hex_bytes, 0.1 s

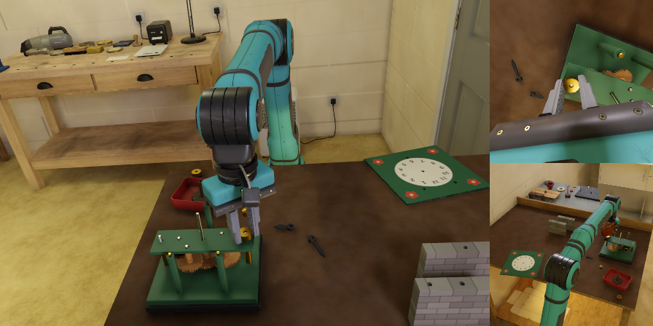R -45 451 522, 0 100 0, -88 0 -47, 24. Base. Camera 1453, -5 51 86, 99 10 0

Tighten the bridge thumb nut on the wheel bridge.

80080180080B8017FCADC800800800
